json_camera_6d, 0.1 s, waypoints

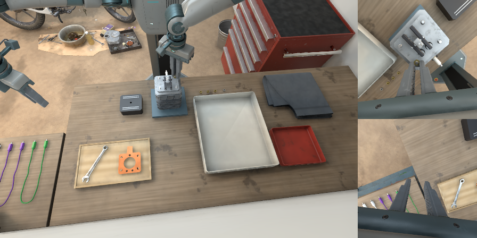R -526 -67 673, -2 44 90, 91 38 -16, 33. L -12 -201 798, -2 44 90, -87 -45 20, 12. Base. Camera 813, 2 -44 -90
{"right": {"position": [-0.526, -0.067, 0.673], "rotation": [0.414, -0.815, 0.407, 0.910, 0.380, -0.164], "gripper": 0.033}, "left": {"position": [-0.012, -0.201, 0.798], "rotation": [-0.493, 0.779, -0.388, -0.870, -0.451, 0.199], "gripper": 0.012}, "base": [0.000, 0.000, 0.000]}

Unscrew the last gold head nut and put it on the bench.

{"right": {"position": [-0.526, -0.067, 0.673], "rotation": [0.413, -0.814, 0.407, 0.910, 0.380, -0.163], "gripper": 0.033}, "left": {"position": [-0.015, -0.202, 0.798], "rotation": [-0.062, 0.894, -0.443, -0.998, -0.064, 0.010], "gripper": 0.000}, "base": [0.000, 0.000, -0.001]}
